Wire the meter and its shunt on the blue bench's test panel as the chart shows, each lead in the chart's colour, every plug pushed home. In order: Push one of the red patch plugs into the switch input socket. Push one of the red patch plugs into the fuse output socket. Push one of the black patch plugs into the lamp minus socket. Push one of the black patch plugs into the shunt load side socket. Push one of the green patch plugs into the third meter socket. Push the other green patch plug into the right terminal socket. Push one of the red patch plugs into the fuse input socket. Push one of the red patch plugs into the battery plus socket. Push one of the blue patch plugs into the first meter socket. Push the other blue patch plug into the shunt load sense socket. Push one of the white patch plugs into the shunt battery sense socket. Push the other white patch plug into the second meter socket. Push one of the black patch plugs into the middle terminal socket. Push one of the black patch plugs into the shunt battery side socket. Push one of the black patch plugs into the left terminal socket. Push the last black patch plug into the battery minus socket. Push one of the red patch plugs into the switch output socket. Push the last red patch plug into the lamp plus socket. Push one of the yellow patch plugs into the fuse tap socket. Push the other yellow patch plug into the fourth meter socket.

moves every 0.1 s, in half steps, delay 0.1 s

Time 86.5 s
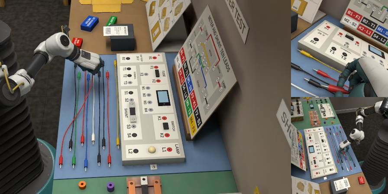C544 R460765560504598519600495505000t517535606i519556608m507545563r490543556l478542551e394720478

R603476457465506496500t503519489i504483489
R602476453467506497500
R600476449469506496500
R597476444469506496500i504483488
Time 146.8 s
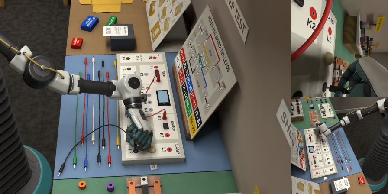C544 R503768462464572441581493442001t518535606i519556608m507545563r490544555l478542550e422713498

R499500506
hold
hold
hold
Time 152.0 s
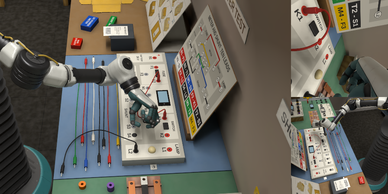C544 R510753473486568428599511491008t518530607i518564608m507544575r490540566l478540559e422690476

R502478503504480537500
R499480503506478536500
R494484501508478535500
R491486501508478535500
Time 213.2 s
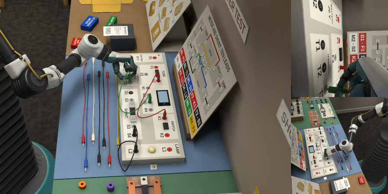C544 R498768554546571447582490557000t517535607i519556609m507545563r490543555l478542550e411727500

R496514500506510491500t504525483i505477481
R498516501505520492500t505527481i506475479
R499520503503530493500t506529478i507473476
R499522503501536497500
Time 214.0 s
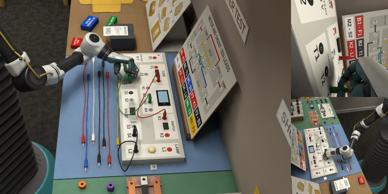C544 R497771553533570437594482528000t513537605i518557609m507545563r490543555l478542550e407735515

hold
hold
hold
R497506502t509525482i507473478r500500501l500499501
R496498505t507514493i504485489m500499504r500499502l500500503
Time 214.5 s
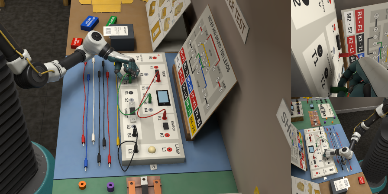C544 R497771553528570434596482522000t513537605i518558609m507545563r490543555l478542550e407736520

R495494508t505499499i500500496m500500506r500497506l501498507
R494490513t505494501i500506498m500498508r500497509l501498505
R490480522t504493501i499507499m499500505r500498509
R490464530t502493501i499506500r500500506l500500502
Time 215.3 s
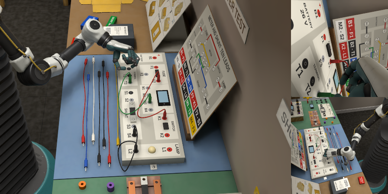C544 R495760560527571435596482521009t518530606i518564607m506543573r490540567l478540558e408737524

R462450519537502503500
R454458521539502502500
R447470524538500505500l500499501
R443482526538500505500
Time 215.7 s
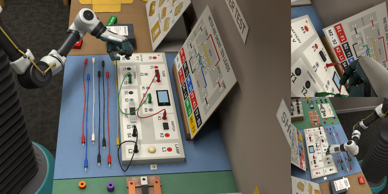C544 R488752565526585454597479515008t518530606i518564607m506543574r490540566l479540559e410734518

R440492528538500505500
R439504531538502505500
R437516532539502506500
R437524532539502506500
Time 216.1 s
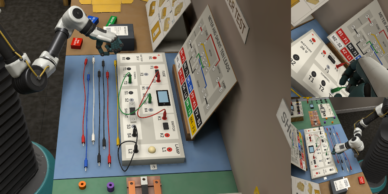C544 R476752571523595478597479510008t518530606i518564607m506543574r490540566l479539560e407734511

R439530531539502506500
R442534529538500507500
R444538528539500509500
R446540527540500511500
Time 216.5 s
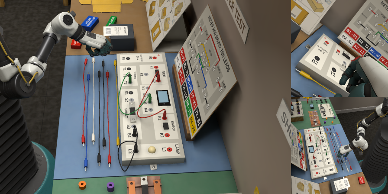C544 R465758578518598503598482504008t518530606i518564607m506543574r490540566l479539560e398737506

R448540526540500511500
R450542526537500510500
R450544526537500510500
R452542525537502510500
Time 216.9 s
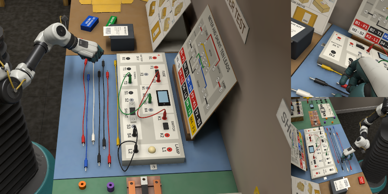C544 R454767583511595528599488500008t518530606i518564607m506543574r490540566l479539560e387738501

R454536521535502511500
R461532520530500510500
R469524515521500508500
R479516511515500505500
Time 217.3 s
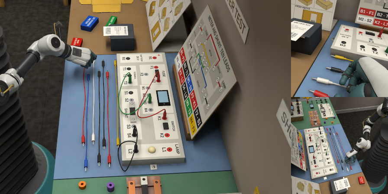C544 R446774588505587548600496497008t518530606i518564607m506543574r490540566l479539560e376738498

R488506507508500502500
R496502505
hold
hold
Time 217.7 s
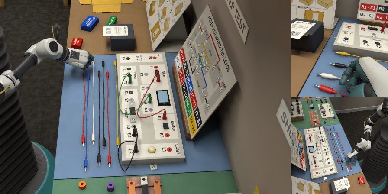C544 R444775589504585553600497496008t518530606i518564607m506543574r490540566l479539560e372738497

hold
hold
R501500502
R501502502
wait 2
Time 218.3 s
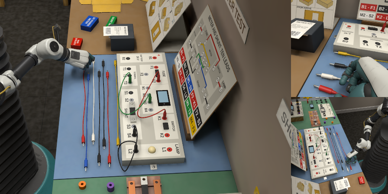C544 R444776589504585553600497497008t518530606i518564607m506543574r490540566l479539560e373738497

R501500506
R508512524500498500500
R514526541503496501500
R511532540503496501500
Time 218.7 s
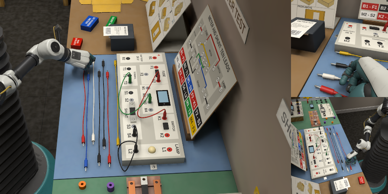C544 R445778591504585553600497497008t518530606i518564607m506543574r490540566l479539560e373739498

R503528524
R496522509
R492516503
hold
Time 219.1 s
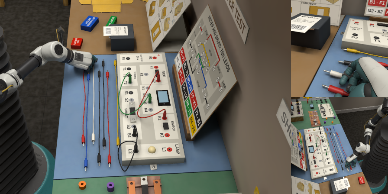C544 R446783595503584554600497499008t518530606i518564607m506543574r490540566l479539560e372741505

R494510501
Ri500500501
hold
hold
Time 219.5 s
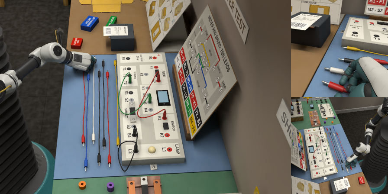C544 R445784595503584554600497499007t518531605i518564608m506543574r490540566l479539560e371742505

Rt500499502
hold
hold
Rt500504501i501495500
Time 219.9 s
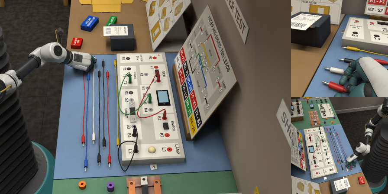C544 R445784595503584554600498499007t518531606i518564608m506543574r490540566l479539560e371742505

hold
Ri501495500
Rt499503500i500495500
Ri500495500
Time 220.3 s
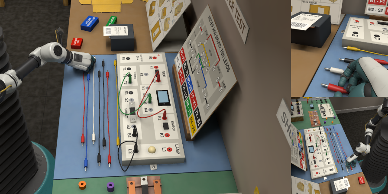C544 R445784595503584554600498499002t518534606i519559608m506543574r490540566l479539560e371742505

Rt499499500i500498499
Rt500504498i501494497m500500498r500500498l500501498
Rt501508496i502491495m500500497r500500497l501500497
Rt500510496i502490495m500500497r500500497l501501497
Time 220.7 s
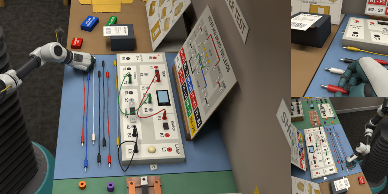C544 R445784595503584554600498499001t518534606i519556608m506543573r490540565l478539559e371742505

Rm500500497r500500497l501501497
R500500500m500500497r500500497
R500494500m500500497r500500497l500500498
R501486502m500500497r500500497l500500498
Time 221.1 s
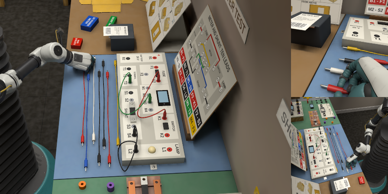C544 R445784595503584554600498499000t518534606i520556608m506543569r490540561l479540555e371742505

R499476503t500508496m500500497l500500498
R498468504t500505497i500495497m500500497r500501497l500501498
R497468502t500504498i500495498m500500497l500501498
R498472501m500501498
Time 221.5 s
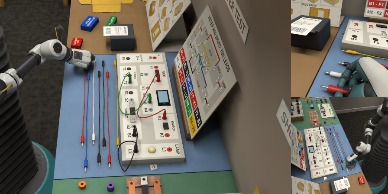C544 R445779595503584554600498499000t517534606i519556608m506543566r490540558l479541553e372741504

Rr499501499
R499492503m500501499r499502499
hold
hold
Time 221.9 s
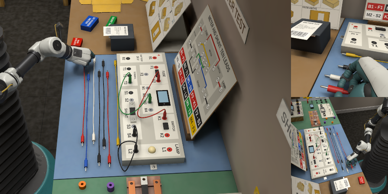C544 R445777595503584554600498499001t517534606i519556608m506544564r490542557l478541552e372741504

R502494503499500498500
R517480501493498497500t501507497i501493496
R534464498487498494500t501509496i502491495
R556442496478496490500
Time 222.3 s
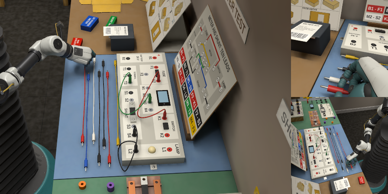C544 R447775595503585552600496499001t517534606i519555608m506544563r490542556l478541552e374741504

R568428493472496489500t501510496
R578418494468496487500t501511495i501490494m500501499l500501499
R578422494467496485500t501510495i500491494
R584426490465496486500
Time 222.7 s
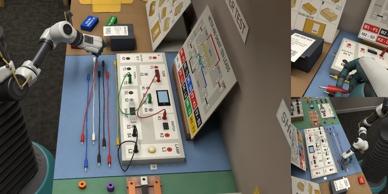C544 R461762592509593536599489503001t517534607i523555608m506545563r490543556l478542551e391738504

R587436488467496488500i497492495
R595446486468496490500
R598458484466496491500t502511495i502491495
R602468479467496492500t502510495
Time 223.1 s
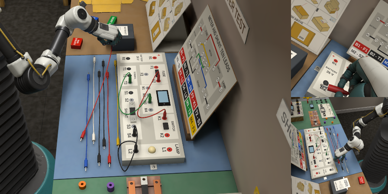C544 R479750589516598515598483510001t517534607i519555608m506545563r490543556l478542551e411731509

R601476477468496494500t502511494i502490494
R604486473468494494500t502513493i501488493
R602496474466494495500t502515491i501486491
R601510473465494496500t502517490i503485490
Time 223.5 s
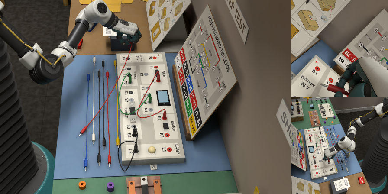C544 R500747583519598494597482517001t517535606i519555608m506545563r490543556l478542551e422725516

R596524476463494497500t503518489i504483489
R586540479463492497500t503519489i504483488
R575552484463490497500i504483488
R557558486466488498500
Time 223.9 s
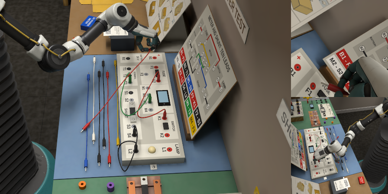C544 R519752578521593471596487526000t518535606i519555608m506545563r490543556l478542551e426724530

R544556487470488497500
R527544490478492499500
R513532494486494500500
R504526495t502517490i504484489r500501499
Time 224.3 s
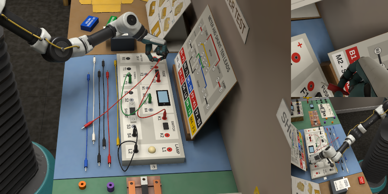C544 R528762575523587455594492533000t518535606i519555608m506545563r490543556l478542551e427723542

R500526496t501513493i503488492
R500520493t501509496i502491495m500500499
R499514491
R500506493
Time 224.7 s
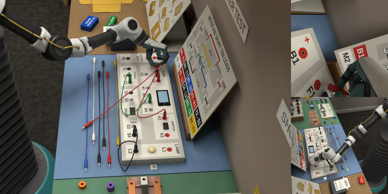C544 R529768573524586454593493535001t518535607i519555608m506545562r490543556l478542551e427724545

Rt500509495m500500501
hold
hold
hold
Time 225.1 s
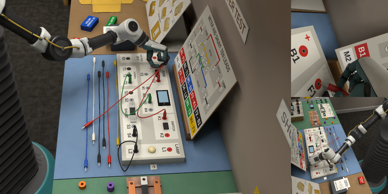C544 R529768573524586454593493535001t517535607i520555608m506545563r490543556l478542551e427724544

R494496499
R493496497
hold
hold
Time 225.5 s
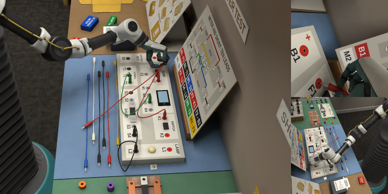C544 R529768573524586454593493535001t517535606i520555608m506545563r490543556l478542551e426724544

hold
R494494501488496500500
R493492504478492499500
R494496506481494500500
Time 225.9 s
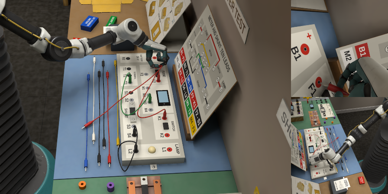C544 R529768573524584451593494536001t517535606i520555608m506545563r490543556l478542551e426724544

R496500505
R495502503
R493500504499500498500
R494496506498500497500
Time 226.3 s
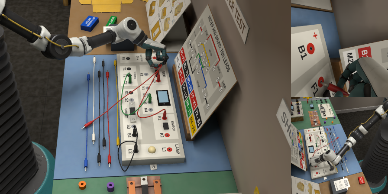C544 R528768573525581446592496538000t517535606i520555608m506545563r490543556l478542551e426724547

R492494510498498497500
R490492511495498496500
R490492514492498495500
R489494516491498494500
